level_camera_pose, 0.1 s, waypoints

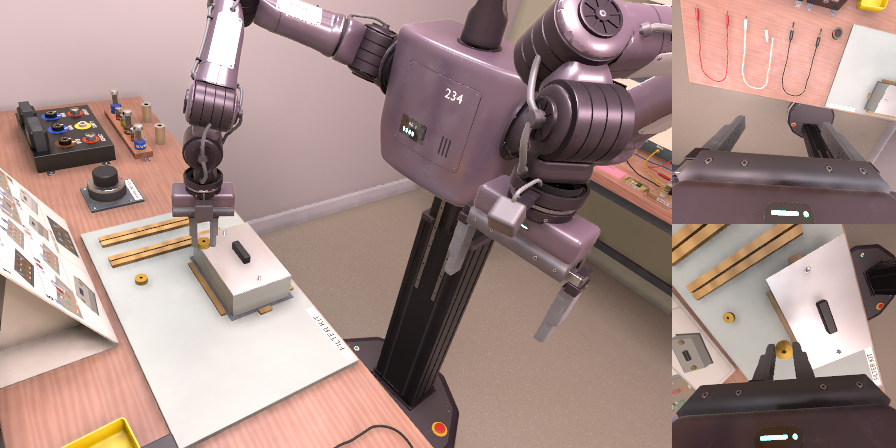R -171 642 774, -1 100 0, 97 1 22, 24. L 233 361 398, 0 100 0, -66 0 75, 110. Base. Camera 789, 8 59 80, 99 -14 0
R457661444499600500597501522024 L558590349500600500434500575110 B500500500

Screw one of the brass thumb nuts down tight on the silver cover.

R467660441500600500573500568001
